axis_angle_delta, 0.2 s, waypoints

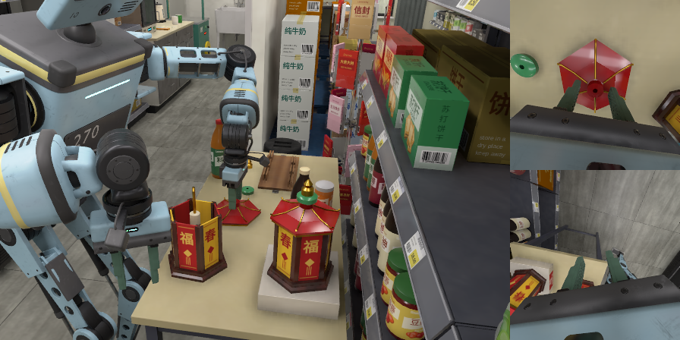R 468 -393 241, 0 0 -100, -80 -60 0, 39. L 406 193 49, 0 0 -100, 9 -100 0, 51. Base. Camera 810 -840 701, -28 85 -44, 95 32 2

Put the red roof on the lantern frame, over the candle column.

right position: 0.0 0.0 0.0
left position: 0.0 0.0 0.0; gripper: 1.1
base: 0.0 0.0 0.0
